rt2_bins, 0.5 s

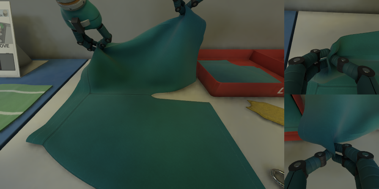R 614 -126 1051, 64 -1 -77, 2 100 0, 0, tips 0 -6 142, 12 8 145, -12 7 144. L 602 143 944, 60 -3 -80, -4 -100 1, 0, tips 0 6 141, 12 -10 145, -12 -10 145. Base. Head 0 38. Camera 195 0 1056, 79 0 -62, 0 -100 0

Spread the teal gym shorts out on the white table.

0 128 128 128 128 128 128 255 128 128 128 128 128 128 128 128 128 128 128 128 128 128 128 255 128 128 128 128 128 128 128 128 128 110 128 128 128 128
